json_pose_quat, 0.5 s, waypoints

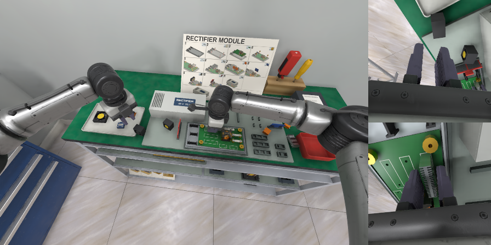R 545 -157 55, 0 1 -100, 97 -22 0, 23. L 555 179 151, 0 0 -100, 64 -76 0, 21. Camera 230 -6 587, 55 -5 -84, -9 -100 0
{"right": {"position": [0.545, -0.157, 0.055], "rotation": [0.001, -0.782, -0.623, -0.003], "gripper": 0.023}, "left": {"position": [0.555, 0.179, 0.151], "rotation": [0.001, -0.939, -0.343, -0.001], "gripper": 0.021}}

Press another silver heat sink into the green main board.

{"right": {"position": [0.541, -0.172, 0.097], "rotation": [0.002, -0.793, -0.609, -0.010]}}
